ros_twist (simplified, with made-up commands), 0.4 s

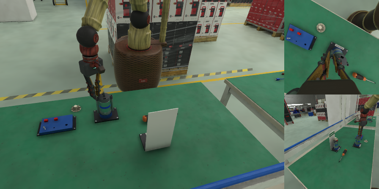R 507 -315 151, 0 0 -100, -54 84 0, 14. Base. Camera 1233 -266 677, -77 20 -60, 22 98 4

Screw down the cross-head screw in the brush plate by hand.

twist: {linear: {x: 0.013, y: -0.005, z: 0.000}, angular: {x: 0.00, y: 0.00, z: 2.21}}
gripper: {position: 0.014}
cmd_vel: {linear: {x: 0.000, y: 0.000}, angular: {z: 0.000}}
